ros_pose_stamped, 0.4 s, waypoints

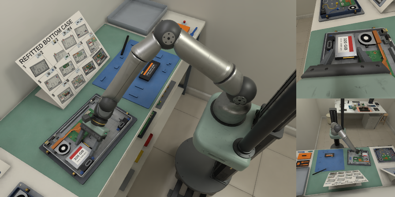R 528 457 33, 10 79 -60, 99 -12 0, 74. Base. Camera 133 640 891, 27 -51 -82, -88 -47 1
pose: {position: {x: 0.5282, y: 0.4566, z: 0.0328}, orientation: {x: -0.670, y: -0.594, z: -0.335, w: 0.294}}
gripper: {position: 0.0740}
base: {forward: 0.0000, left: 0.0000, turn_left: 0.000}

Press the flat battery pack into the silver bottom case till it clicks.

pose: {position: {x: 0.5257, y: 0.4051, z: 0.0728}, orientation: {x: -0.666, y: -0.598, z: -0.334, w: 0.295}}
